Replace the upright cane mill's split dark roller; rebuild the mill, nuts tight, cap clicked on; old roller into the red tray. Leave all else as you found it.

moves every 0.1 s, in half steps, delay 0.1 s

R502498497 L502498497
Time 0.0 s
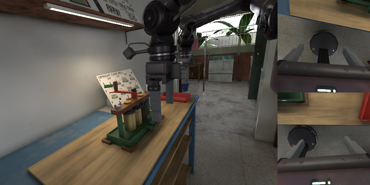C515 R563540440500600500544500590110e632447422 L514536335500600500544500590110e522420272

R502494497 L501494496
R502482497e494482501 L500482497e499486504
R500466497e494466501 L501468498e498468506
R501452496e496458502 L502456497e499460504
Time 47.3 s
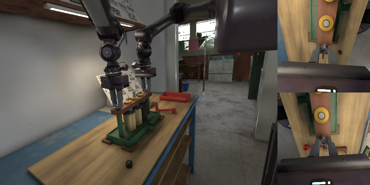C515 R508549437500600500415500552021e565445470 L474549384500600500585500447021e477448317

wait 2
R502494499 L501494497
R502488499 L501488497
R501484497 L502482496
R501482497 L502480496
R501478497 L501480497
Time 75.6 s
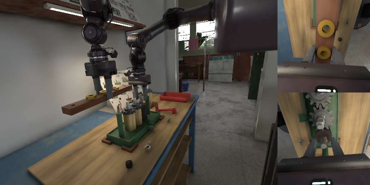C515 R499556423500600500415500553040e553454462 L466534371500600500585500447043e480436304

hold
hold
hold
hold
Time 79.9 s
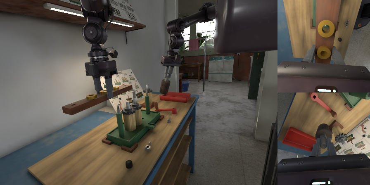C515 R544537468480594528404486476016e617446484 L466534371500600500585500447043e480436304

R538512577516468504500
R537512578516468504500
R535514575516466504500
R534514573518466503500
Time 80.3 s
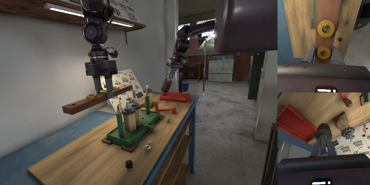C515 R551541485469589532414488451016e645461476 L466534371500600500585500447043e480436304

R535514575519466505500
R532512574517466506500
R534512573517466506500
R530510568516468504500
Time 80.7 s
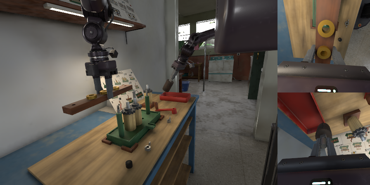C515 R559545502458584533430493429016e660466464 L466534371500600500585500447043e480437304

R528510560516472504500e508500490
R518504543512478505500e502504496
R512500525508486502500
R503494510
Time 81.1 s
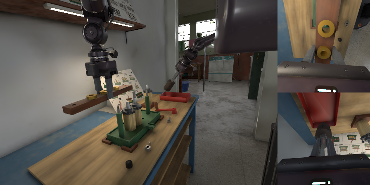C515 R565549517448580531448499415016e664466461 L466534372500600500585500447043e480437304

hold
R500494496502500503500
hold
R502494496
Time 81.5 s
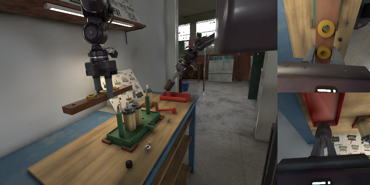C515 R566549518448579532449500414016e664466461 L466534371500600500585500447043e480437304

R502496496
R502506496
R501520497
R500532496
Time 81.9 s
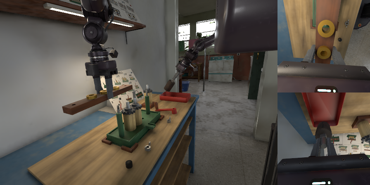C515 R566550518447579532449500414016e664466461 L466534371500600500585500447043e480437304

R501540497e474486527
R502540496e470478532
R506536494e469480530
R512530488
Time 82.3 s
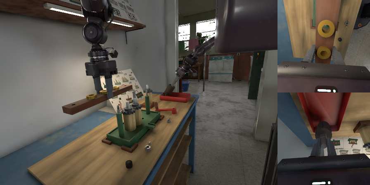C515 R565559518447579532449500414016e659463466 L466534371500600500585500447043e480436304

R520524486
R528530481e488492512
R528530481e486488513
R528530481e489488513
